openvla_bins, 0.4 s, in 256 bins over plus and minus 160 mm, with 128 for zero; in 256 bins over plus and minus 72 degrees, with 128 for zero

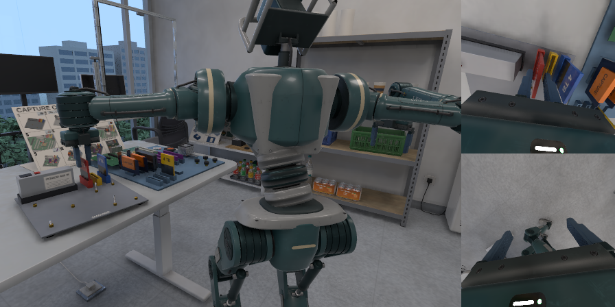R 611 -29 1027, -4 96 29, 59 26 -77, 110. L -528 34 956, -4 96 29, 67 -19 72, 22. Base. Camera 413, 3 -96 -28

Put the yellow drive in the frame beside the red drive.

128 128 128 128 128 128 255 136 97 122 128 128 128 52 128 128 128
